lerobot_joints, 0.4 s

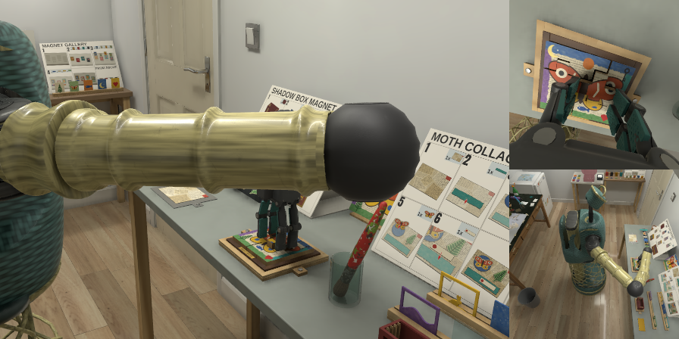R joints 102 58 69 126 92 79 -110, 579 -229 851, -5 0 -100, -7 -100 0, 58. Torso joints 584. Camera -67 -1032 1355, 56 76 -33, 81 -59 1
{"j1.pos": 102.4, "j2.pos": 58.1, "j3.pos": 69.2, "j4.pos": 125.8, "j5.pos": 91.9, "j6.pos": 78.8, "j7.pos": -109.7, "grip.pos": 52, "t1.pos": 583.5}

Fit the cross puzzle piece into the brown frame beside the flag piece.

{"j1.pos": 101.9, "j2.pos": 58.0, "j3.pos": 68.9, "j4.pos": 125.7, "j5.pos": 91.2, "j6.pos": 78.3, "j7.pos": -109.7, "grip.pos": 47, "t1.pos": 583.5}
